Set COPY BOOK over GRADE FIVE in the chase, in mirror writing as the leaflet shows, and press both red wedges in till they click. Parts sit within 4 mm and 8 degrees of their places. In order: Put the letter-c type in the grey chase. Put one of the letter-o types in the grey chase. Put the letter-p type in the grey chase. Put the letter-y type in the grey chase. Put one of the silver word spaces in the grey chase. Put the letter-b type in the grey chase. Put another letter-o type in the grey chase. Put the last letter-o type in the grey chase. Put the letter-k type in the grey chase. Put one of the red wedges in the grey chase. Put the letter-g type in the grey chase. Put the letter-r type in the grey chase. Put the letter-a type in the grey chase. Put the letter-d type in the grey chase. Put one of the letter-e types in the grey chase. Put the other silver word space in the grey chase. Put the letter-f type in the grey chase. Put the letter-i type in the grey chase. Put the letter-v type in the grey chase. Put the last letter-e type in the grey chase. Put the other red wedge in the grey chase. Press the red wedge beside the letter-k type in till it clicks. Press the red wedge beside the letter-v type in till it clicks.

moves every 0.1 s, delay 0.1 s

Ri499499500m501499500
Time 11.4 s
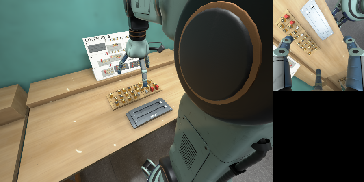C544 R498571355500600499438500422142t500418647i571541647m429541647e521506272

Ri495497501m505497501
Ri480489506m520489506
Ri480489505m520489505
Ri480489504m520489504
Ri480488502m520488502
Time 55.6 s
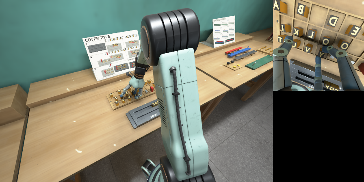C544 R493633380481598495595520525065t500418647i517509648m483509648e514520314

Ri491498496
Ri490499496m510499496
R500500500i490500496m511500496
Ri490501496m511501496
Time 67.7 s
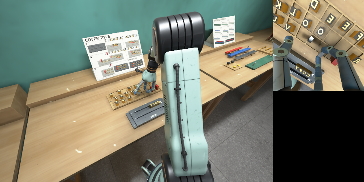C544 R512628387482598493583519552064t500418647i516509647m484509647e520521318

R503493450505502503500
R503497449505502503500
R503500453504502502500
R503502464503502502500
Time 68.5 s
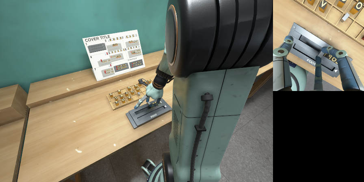C544 R514626356476597506585518550064t500418647i516509647m484509647e520508287

hold
hold
R500505500502499500500
R501510500504497500500
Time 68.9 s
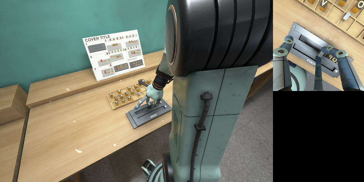C544 R514626356476597506585518550064t500418647i516509647m484509647e520508287

R501510500
R501507500502499500500
R500505500501500500500
R500503499
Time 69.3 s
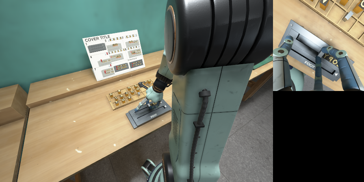C544 R514630356476597509583516553064t500418647i516509647m484509647e520509289

R501502498
R501501497499500499500
R500502499495500497500
R498502502491500495500
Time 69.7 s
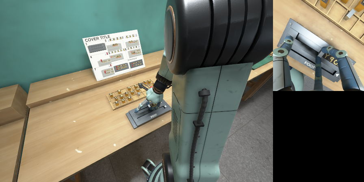C544 R515631355477597508583516553064t500418647i516509647m484509647e520509290

R498504505488500494500
R499504505488500494500
R500503504492500496500
R501502503
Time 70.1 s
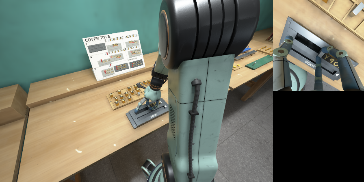C544 R515632356485599492585517550064t500418647i516509647m484509647e519512298

hold
Rm507501498
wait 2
R500501500i504502499m497502499
hold
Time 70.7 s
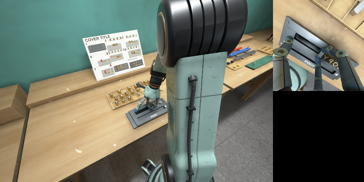C544 R515633357486598490585517550063t500418647i516509646m483508647e519512299

Rm497502499
Ri504503500m496503500
Ri505503501m494504501
Ri506504502m493504502
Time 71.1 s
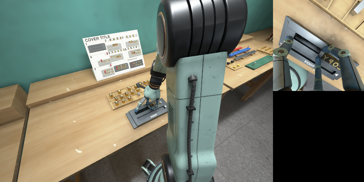C544 R515633357485598490585517550069t500418647i520511645m480510645e519512299

hold
Ri502501502m498501502
Ri499500501m501499501
Ri496498501m504498501
hold
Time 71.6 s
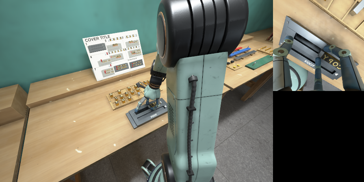C544 R515632357486599491585517550072t500418647i522512647m478511647e519512299

hold
R499493500
R496484502
R489475508500501500500i502501500m498502500
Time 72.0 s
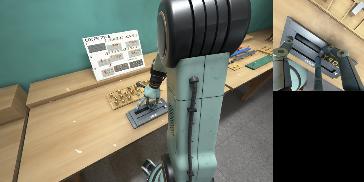C544 R514630357486599491585517550068t500418647i519510647m481510647e519511298

R480471516i502502499
R472474523500501501500
R466481527500502501500
R462487530500502501500i501501500
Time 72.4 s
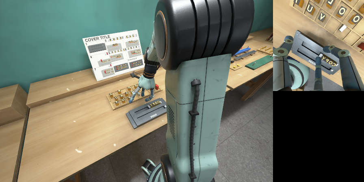C544 R503618366485599491586517548071t500418647i520512646m479512647e517512298

R461492531500502501500
R461497531500502501500
R462501531500502502500
R461506531
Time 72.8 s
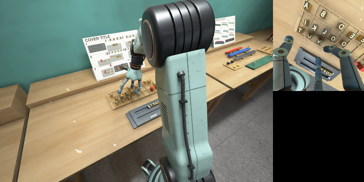C544 R486616380484598491587518546071t500418647i521512646m479512647e513517309

R461510530500502501500
R464516526
R470520521501501501500
R480520513501501502500
